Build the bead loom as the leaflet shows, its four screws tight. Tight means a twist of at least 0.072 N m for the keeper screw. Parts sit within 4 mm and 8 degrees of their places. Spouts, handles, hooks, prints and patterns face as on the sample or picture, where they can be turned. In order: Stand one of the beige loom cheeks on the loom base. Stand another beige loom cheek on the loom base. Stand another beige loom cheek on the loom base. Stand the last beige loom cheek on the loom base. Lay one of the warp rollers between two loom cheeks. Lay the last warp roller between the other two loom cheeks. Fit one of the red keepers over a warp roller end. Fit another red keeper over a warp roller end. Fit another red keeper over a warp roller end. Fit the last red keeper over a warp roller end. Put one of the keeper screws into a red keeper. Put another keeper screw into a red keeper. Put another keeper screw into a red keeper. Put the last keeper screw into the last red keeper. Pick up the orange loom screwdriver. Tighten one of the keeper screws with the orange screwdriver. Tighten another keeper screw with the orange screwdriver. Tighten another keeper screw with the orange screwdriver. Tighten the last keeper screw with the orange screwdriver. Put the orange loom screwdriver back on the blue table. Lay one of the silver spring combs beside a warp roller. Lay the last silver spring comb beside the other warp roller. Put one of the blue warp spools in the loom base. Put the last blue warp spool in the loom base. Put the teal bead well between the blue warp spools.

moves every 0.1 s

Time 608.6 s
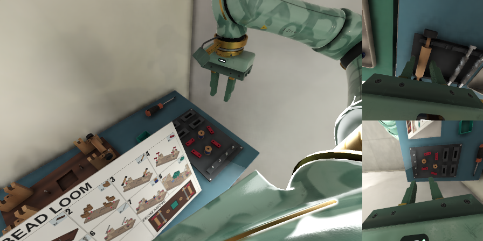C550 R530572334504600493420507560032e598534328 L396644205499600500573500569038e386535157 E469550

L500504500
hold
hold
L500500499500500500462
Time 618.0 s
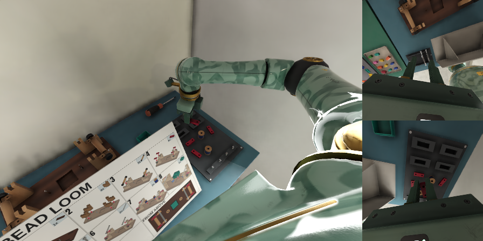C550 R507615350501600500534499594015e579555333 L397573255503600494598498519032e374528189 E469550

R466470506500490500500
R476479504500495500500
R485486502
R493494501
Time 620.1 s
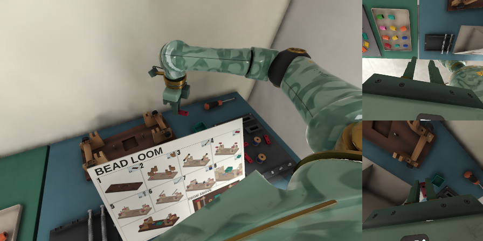C550 R498607352501600500527499596015e568551337 L397572255503600494598498519032e373528189 E469550

B505514546
R496499498500500500500 B505518560
B505521567
B506521569
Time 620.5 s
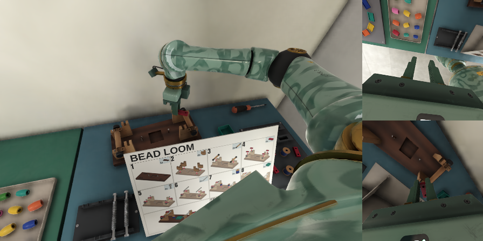C550 R498607351501600500527500596015e569551337 L397573255503600494598498519032e374528189 E469550

B506520565
B504517556
B503513541
L502499499 B502508524
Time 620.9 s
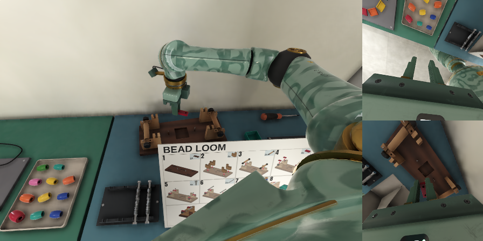C550 R498607352501600500527499596015e571551337 L397573255504600495598498519032e375528191 E469550

hold
hold
hold
hold
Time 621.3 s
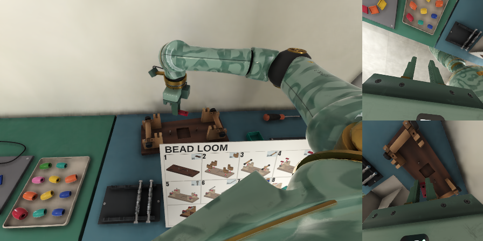C550 R498607352501600500527500596015e568551337 L397573254503600494598498519032e373528189 E469550

hold
hold
hold
R488500496500498500500
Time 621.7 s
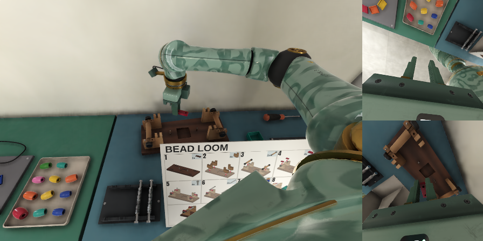C550 R498607351501600500527500596015e568551337 L397573255503600494598498519032e374528189 E469550

R473500491500495500500
R453502489500489500500
R439504492500483500500
R434511505501478500500
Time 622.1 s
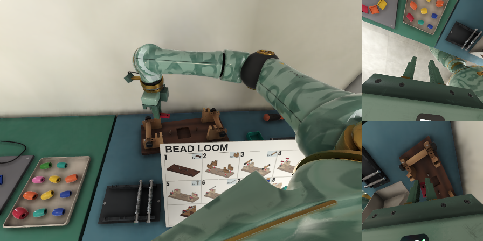C550 R477608348502600500509500600015e552553338 L397573255503600494598498519032e374528189 E469550

R438519520501477501500
R456531526500480501500
R474539525501484501500
R489535517502491501500
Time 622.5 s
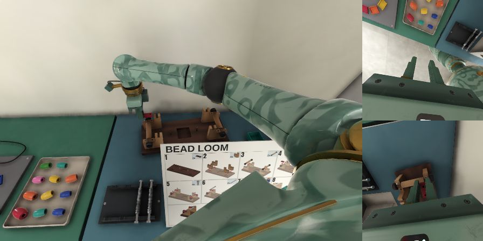C550 R461619357502600499484501599015e528559331 L397573255503600494598498519032e374528189 E469550

R497524508
R501513502501499501500
hold
hold
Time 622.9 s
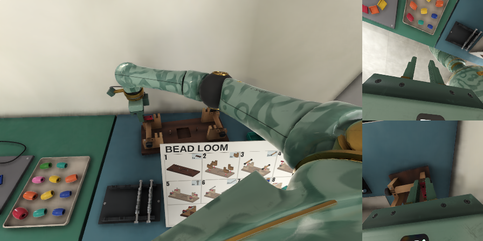C550 R460626359501600501481500598015e526562329 L397573255503600494598498519032e374528189 E469550

hold
R500501500
R500503500
R500505500
R500505500
